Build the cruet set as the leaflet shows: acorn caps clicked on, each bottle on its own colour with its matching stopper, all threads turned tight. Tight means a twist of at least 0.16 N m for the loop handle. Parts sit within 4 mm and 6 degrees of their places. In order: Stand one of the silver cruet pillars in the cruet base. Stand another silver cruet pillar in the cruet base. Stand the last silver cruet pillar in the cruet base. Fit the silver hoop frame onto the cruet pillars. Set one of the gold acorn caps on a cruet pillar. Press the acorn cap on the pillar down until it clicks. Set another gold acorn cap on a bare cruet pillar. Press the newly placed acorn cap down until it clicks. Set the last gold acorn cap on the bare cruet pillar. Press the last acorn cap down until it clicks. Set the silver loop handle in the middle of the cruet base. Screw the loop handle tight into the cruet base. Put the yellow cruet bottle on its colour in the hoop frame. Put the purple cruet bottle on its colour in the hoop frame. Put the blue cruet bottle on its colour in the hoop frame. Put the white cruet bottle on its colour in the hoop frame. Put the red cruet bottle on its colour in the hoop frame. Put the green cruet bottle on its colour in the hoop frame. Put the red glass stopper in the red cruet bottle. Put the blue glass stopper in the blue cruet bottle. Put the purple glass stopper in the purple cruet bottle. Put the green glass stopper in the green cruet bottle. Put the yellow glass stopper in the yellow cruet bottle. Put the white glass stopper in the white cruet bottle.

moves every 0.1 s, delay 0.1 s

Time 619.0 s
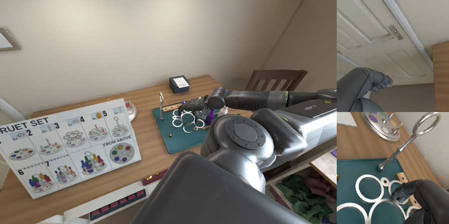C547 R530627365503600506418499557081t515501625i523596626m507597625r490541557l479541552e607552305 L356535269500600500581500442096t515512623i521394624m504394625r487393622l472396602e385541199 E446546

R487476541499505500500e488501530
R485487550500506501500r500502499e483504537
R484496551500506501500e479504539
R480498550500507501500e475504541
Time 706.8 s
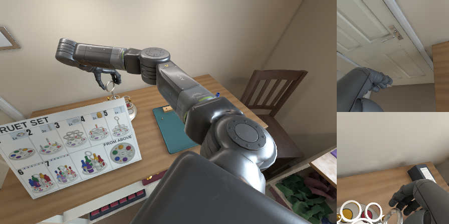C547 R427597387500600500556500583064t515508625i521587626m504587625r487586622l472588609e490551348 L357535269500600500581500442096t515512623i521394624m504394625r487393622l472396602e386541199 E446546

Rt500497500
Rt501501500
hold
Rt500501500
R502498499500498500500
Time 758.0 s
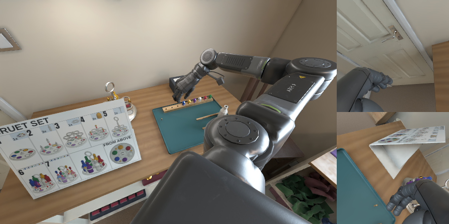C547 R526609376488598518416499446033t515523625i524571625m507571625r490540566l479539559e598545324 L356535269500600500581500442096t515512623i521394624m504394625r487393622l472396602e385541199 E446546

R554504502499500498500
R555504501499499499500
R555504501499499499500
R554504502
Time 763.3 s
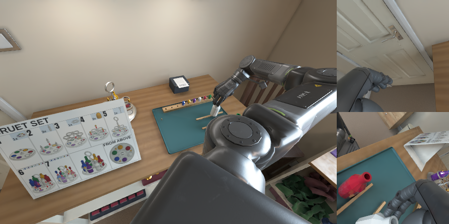C547 R566617379490598515420501440013t515531624i524558625m506560625r490541558l478541553e600547319 L356535269500600500581500442096t515512623i521394624m504394625r487393622l472396602e385541199 E446546

R444491503500493500500r500501499
R446492502500493500500i499495498
R446492502500493501500
R446491502500492501500r500501499
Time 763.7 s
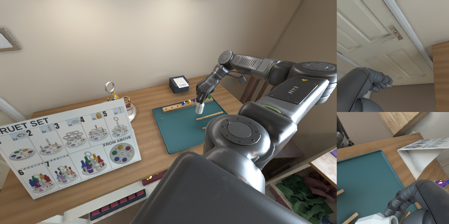C547 R542614380489599513426501433013t515531624i523558625m506560625r490542557l478541551e594548328 L356535269500600500581500442096t515512623i521394624m504394625r487393622l472396602e385541199 E446546

R446491502500492500500
R445491502500492500500
R445491502500492500500
R445491502500492500500
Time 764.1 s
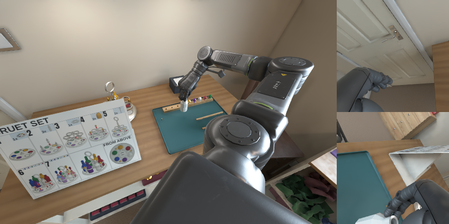C547 R519610381488599511435500424013t515531624i523558625m506560625r490542556l478541551e583550340 L356535269500600500581500442096t515512623i521394624m504394625r487393622l472396602e385541199 E446546

R445492502500492500500
R446491502500492500500
R446491502500492500500
R447491501500492500500
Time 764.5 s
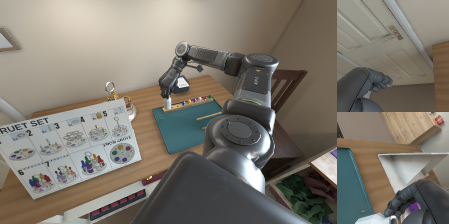C547 R496607382487599509444500417013t515531624i523558625m506560625r490542556l478541551e566553351 L356535269500600500581500442096t515512623i521394624m504394625r487393622l472396602e385541199 E446546

R446491501500492500500e452502519
R446491501500493500500e450500516
R446490502500493500500e446499513
R447491502501494500500
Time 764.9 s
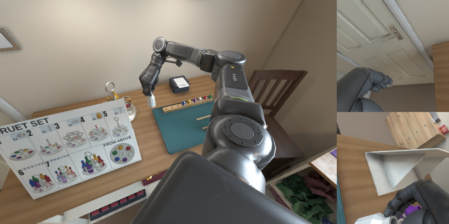C547 R473604383487599506454500411013t515531624i523558625m506560625r490542556l478541551e545554358 L356535269500600500581500442096t515512623i521394624m504394625r487393622l472396602e385541199 E446546

R446491501501494501500
R448492501500495501500
R456495501500497500500t500510497i500496499
R466499500501498500500
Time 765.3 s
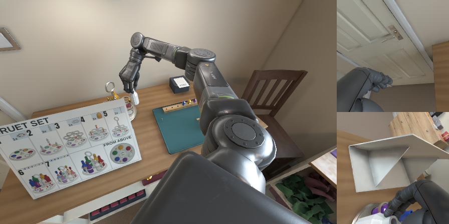C547 R453602384486599505461499408013t515531624i523558625m506560625r490542556l478541551e526554359 L356535269500600500581500442096t515512623i521394624m504394625r487393622l472396602e385541199 E446546

R481500499
hold
R501498499
hold
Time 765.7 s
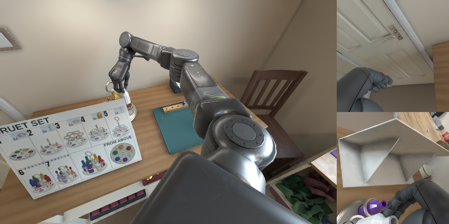C547 R444602384486599506462500407013t515531624i524558625m506560625r490542556l478541551e515554358 L356535269500600500581500442096t515512623i521394624m504394625r487393622l472396602e386541199 E446546

hold
hold
R500498498
R501498498
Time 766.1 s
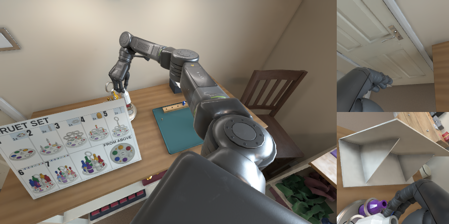C547 R444602385486599506462500407013t515531624i524558625m506560625r490542556l478541551e515554357 L356535269500600500581500442096t515512623i521394624m504394625r487393622l472396602e386541199 E446546

hold
R501498498i499497499m499493497
hold
hold
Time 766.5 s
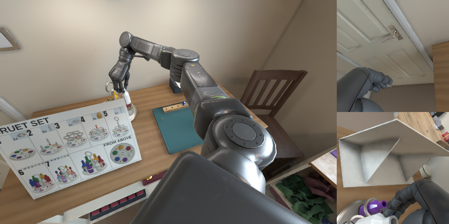C547 R444602384486599506462500407013t515531624i524558625m506560625r490542556l478541551e515554358 L356535269500600500581500442096t515512623i521394624m504394625r487393622l472396602e385541199 E446546

R500507497
R499516495
R499519495
R500516497e498505500
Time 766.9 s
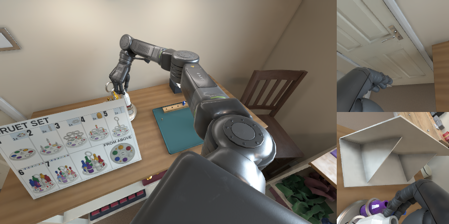C547 R444607383486599506462500407013t515531624i524558625m506560625r490542556l478541551e516557358 L356535269500600500581500442096t515512623i521394624m504394625r487393622l472396602e386541199 E446546

R501518499e497505499
R501521499
R501522499
R501520499
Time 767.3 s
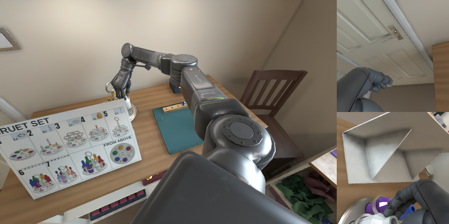C547 R444614383486599506462500407013t515531624i524558625m506560625r490542556l478541551e515559357 L356535269500600500581500442096t515512623i521394624m504394625r487393622l472396602e385541199 E446546

R501514499
R501509499
R500503499
hold
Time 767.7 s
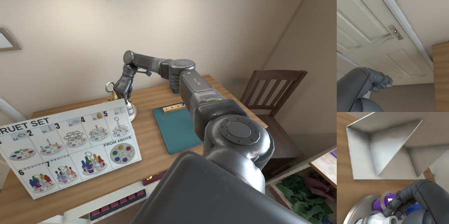C547 R444622384486599506462500407013t515531624i524558625m506560625r490542556l478541551e514563357 L356535269500600500581500442096t515512623i521394624m504394625r487393622l472396602e386541199 E446546

R500499498
hold
Rt500508498m500495498
R501499499500499500500t500503500i500499500m500498500
R501499499500498500500t500499500i500501500m500501500
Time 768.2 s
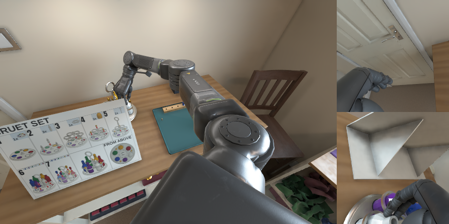C547 R444622384486599506463500407013t515531624i524558625m506560625r490542556l478541551e514563357 L356535269500600500581500442096t515512623i521394624m504394625r487393622l472396602e385541199 E446546

R500499498500498500500t500499500i500502500
R500499498500498500500t500499500i500502500m500502500
R500497499t500498500i500503500m500503500
R503495498t500494500i500507500m500507500r500499501l500499501
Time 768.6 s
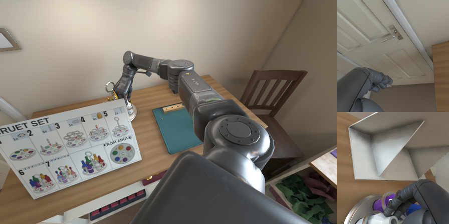C547 R444622384485599505465500406017t515528624i524560625m506561625r490542556l478541551e513563356 L356535269500600500581500442096t515512623i521394624m504394625r487393622l472396602e385541199 E446546

R516491495500501499500t500492500i500510500m500509500r500497503l501498503
R531489492t500495500r500498506l501498505
R544490490499502498500t500499500l500500504e551493505
R551494488498503497500i500502500r500500503l500500503e555491501
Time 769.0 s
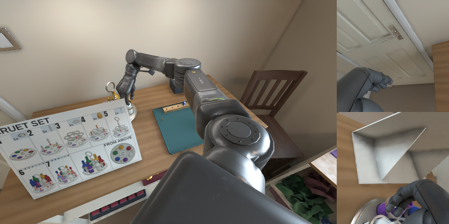C547 R453619382487599505464500407033t515522624i524569625m506570625r490540561l479539555e528561359 L356535269500600500581500442096t515512623i521394624m504394625r487393622l472396602e386541199 E446546

R553496488497504497500r500500502
R553497487497504497500m501500500r500500502l500500502
R552497487497504496500r500500502
R553496487498504496500r500500502l500500502
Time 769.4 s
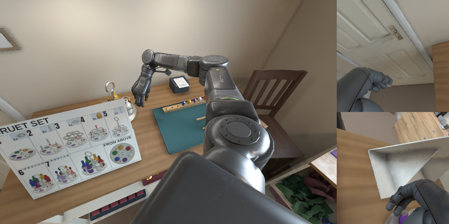C547 R475618377491600503459499409033t515522624i524571625m506571625r490540564l478540558e550558356 L356535269500600500581500442096t515512623i521394624m504394625r487393622l472396602e385541199 E446546

R552496487497505496500r500500502
R552496488497505495500
R553497488497505495500
R553497488497504495500
